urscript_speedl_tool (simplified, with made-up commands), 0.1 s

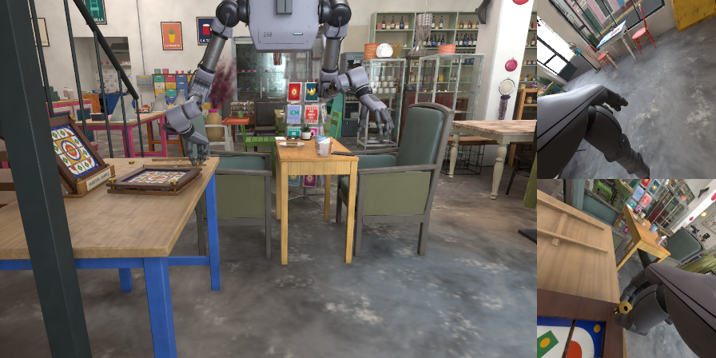R -303 313 1401, 1 100 -1, 51 0 86, 19, tips 15 29 124, 22 62 125, 5 64 125, -12 43 55, -28 39 51. L 388 179 1307, 0 100 0, -52 0 85, 96, tips 15 12 123, 26 -105 124, 5 -106 125, -16 -106 122, -40 -102 103. Base. Camera 1162, 0 27 96, 100 1 0

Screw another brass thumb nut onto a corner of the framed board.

right: speedl(in_tool([0.000, 0.000, 0.000, 0.00, 0.00, 0.00]), a=5)
right: rq_move(245)
right: set_thumb([0.000, 0.000, 0.000])
right: set_index([0.000, 0.000, 0.000])
right: set_middle([0.000, 0.000, 0.000])
right: set_ring([0.000, 0.000, 0.000])
right: set_little([0.000, 0.000, 0.000])
left: speedl(in_tool([0.000, 0.000, 0.000, 0.00, 0.00, 0.00]), a=5)
left: rq_move(0)
left: set_thumb([0.000, 0.000, 0.000])
left: set_index([0.000, 0.000, 0.000])
left: set_middle([0.000, 0.000, 0.000])
left: set_ring([0.000, 0.000, 0.000])
left: set_little([0.000, 0.000, 0.000])
set_base([0.000, 0.000, 0.00])
